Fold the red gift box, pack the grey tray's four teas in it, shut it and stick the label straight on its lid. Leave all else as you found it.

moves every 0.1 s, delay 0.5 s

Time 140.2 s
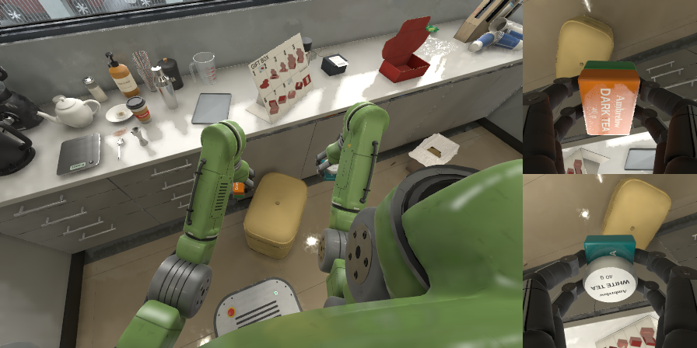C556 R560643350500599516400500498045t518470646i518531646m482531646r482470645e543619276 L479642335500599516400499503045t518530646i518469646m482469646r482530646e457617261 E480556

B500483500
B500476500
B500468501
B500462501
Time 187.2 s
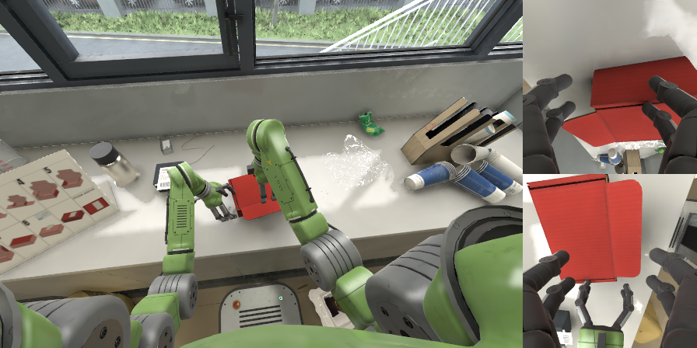C556 R502651340499600505523505403092t518446647i518554646m482554647r482446647e535614271 L468683337543590507490497599086t519551647i518449647m482449647r482550647e447641257 E493556

hold
hold
R499505499499499500500t500498500i500502500m500502500r500498500 L495496497r500495501
R499510498498499499500t500492500i500508500m500508500r500492500 L489488498497499501500
R498513498497498499500t500487500i500513500m500513500r500487500 L488486506498494501500r500496500
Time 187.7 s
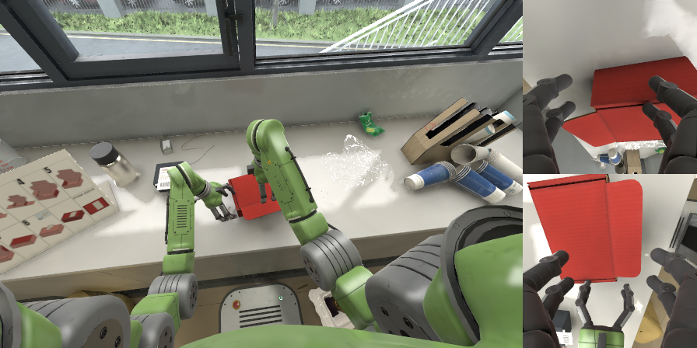C556 R502652340499600505524505403093t518446647i518554646m482554647r482446647e535614272 L468683337543590507490497599086t519551647i518449647m482449647r482550647e447641257 E493556

R498513498t500486500i500517500m500517500r500483500 L491490514499488500500r500501500
R498512498498498500500t500488500 L492494521499484500500r500504499
R499513497498498499500 L493495522500485500500r500505499
R499513498497498499500r500498500 L496497515500490500500
R499514498497498499500
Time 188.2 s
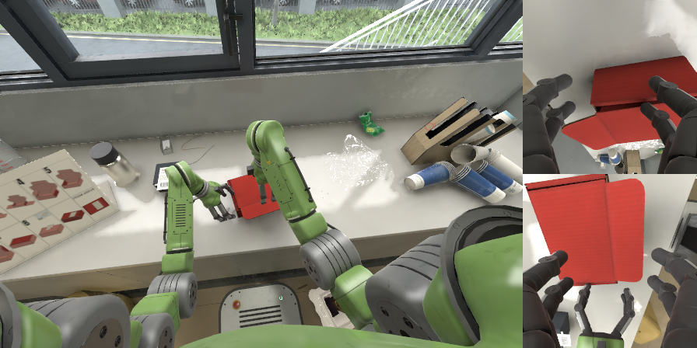C556 R502654340500600503524503403102t518441647i518559647m482559647r482441647e535615272 L466680336543590506489499599086t519551647i518449647m482449647r482546648e446640258 E493556

R498512498498498500500 Lr500501500
R498512497498498500500 L500499498
R499512498498498500500
R499513498497498499500
